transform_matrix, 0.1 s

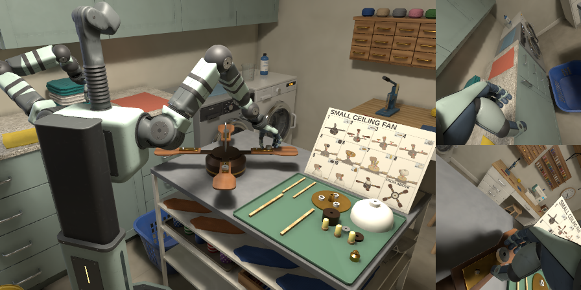R 471 -492 120, 0 0 -100, 61 -79 0, 44, tips 12 11 104, 18 67 105, 4 68 105, -11 68 102. L 425 331 282, 0 0 -100, -99 -17 0, 48, tips 13 -9 104, 17 -70 106, 4 -70 105, -10 -71 103. Base. Camera -811 -653 712, 87 26 -42, 28 -96 -1
right matrix: 0.792 0.611 -0.001 0.471 0.611 -0.792 -0.003 -0.492 -0.002 0.002 -1.000 0.120; gripper: 0.044; thumb: 0.012 0.011 0.104; index: 0.018 0.067 0.105; middle: 0.004 0.068 0.105; ring: -0.011 0.068 0.102
left matrix: 0.167 -0.986 0.004 0.425 -0.986 -0.167 -0.002 0.331 0.003 -0.003 -1.000 0.282; gripper: 0.048; thumb: 0.013 -0.009 0.104; index: 0.017 -0.070 0.106; middle: 0.004 -0.070 0.105; ring: -0.010 -0.071 0.103
base: 0.000 0.000 0.000

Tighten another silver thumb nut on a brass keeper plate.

right matrix: 0.436 0.900 0.000 0.472 0.900 -0.436 -0.003 -0.493 -0.003 0.001 -1.000 0.119
left matrix: 0.167 -0.986 0.003 0.426 -0.986 -0.167 -0.001 0.331 0.001 -0.003 -1.000 0.282; index: 0.018 -0.070 0.105; middle: 0.003 -0.070 0.106
